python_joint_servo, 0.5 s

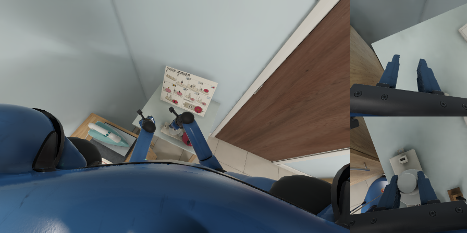R joints -35 2 102 12 -81 153, 430 82 143, 20 39 -90, 89 -47 0, 35. L joints -4 -17 109 -30 -61 -133, 450 287 117, 55 40 -73, 58 -81 0, 36. Torso joints 778. Base. Head 9 62. Camera 94 10 905, 46 8 -88, 16 -99 0
right.servo_j([-0.605, 0.043, 1.778, 0.210, -1.412, 2.670])
right.gripper.move(0.035)
left.servo_j([-0.071, -0.299, 1.910, -0.524, -1.057, -2.318])
left.gripper.move(0.036)
torso.move(0.778)
base.move(0.000, 0.000, 0.000)
head.move(0.162, 1.084)

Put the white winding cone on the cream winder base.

right.servo_j([-0.581, 0.000, 1.802, 0.248, -1.353, 2.637])
right.gripper.move(0.000)
left.servo_j([-0.073, -0.300, 1.912, -0.526, -1.059, -2.316])
head.move(0.160, 1.084)
